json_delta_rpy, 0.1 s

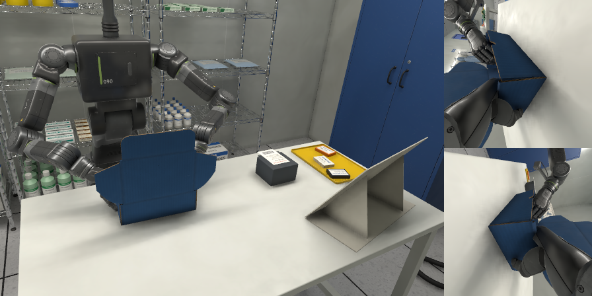R 548 -119 29, 62 11 -78, -1 99 14, 8, tips 13 33 123, 21 56 124, 4 56 124, -12 57 121, -28 57 109. L 570 108 25, 66 3 -75, 3 100 7, 4, tips 11 -38 123, 21 -57 124, 4 -58 124, -12 -57 121, -27 -58 109. Base. Camera 1402 -261 658, -77 45 -45, 47 88 6

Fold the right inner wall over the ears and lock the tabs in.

{"right": {"position": {"x": 0.2, "y": 0.7, "z": 0.0}, "rotation": {"roll": -0.4, "pitch": 0.0, "yaw": -0.5}, "grip": 0.00, "thumb": {"thumb_x": -0.2, "thumb_y": -1.4, "thumb_z": 0.4}, "index": {"index_x": 0.2, "index_y": 1.0, "index_z": 0.5}, "middle": {"middle_x": 0.8, "middle_y": 0.9, "middle_z": 0.3}}, "left": {"position": {"x": 0.0, "y": -0.5, "z": 0.1}, "grip": 0.00}}
